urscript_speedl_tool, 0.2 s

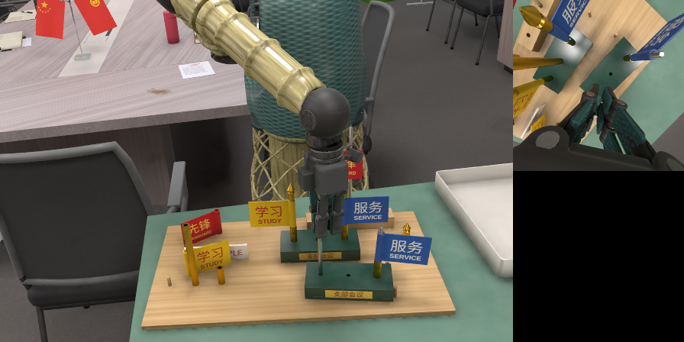R 85 606 869, -1 100 0, 30 0 -95, 6. Base. Camera 765, -4 48 88, 100 8 0

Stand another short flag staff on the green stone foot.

speedl(in_tool([-0.003, 0.001, 0.023, 0.00, 0.00, 0.00]), a=5)
rq_move(255)
set_base([0.000, 0.000, 0.00])
